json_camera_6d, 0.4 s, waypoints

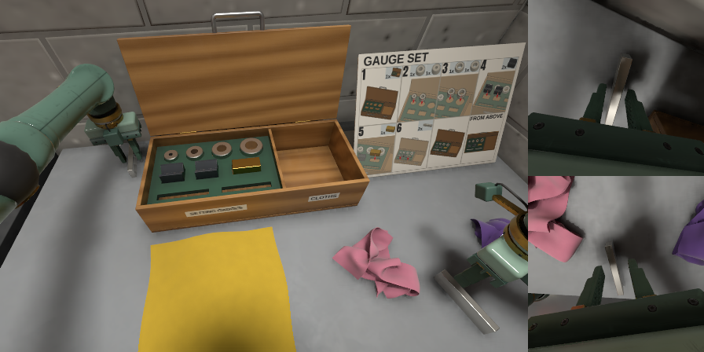R 365 170 439, 0 64 77, 90 -34 28, 37. L -366 -55 689, 1 65 76, 96 -23 18, 30. Base. Head 0 50. Camera 521, 0 -64 -77
{"right": {"position": [0.365, 0.170, 0.439], "rotation": [-0.440, -0.693, 0.570, 0.898, -0.339, 0.281], "gripper": 0.037}, "left": {"position": [-0.366, -0.055, 0.689], "rotation": [-0.295, -0.728, 0.619, 0.955, -0.230, 0.185], "gripper": 0.030}, "base": [0.000, 0.000, 0.000], "head": [-0.002, 0.872]}

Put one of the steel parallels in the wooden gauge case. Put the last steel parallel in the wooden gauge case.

{"right": {"position": [0.370, 0.189, 0.439], "rotation": [-0.428, -0.697, 0.575, 0.904, -0.332, 0.270], "gripper": 0.037}, "left": {"position": [-0.366, -0.055, 0.689], "rotation": [-0.295, -0.728, 0.619, 0.955, -0.230, 0.185], "gripper": 0.030}, "base": [0.000, 0.000, 0.000], "head": [-0.002, 0.872]}
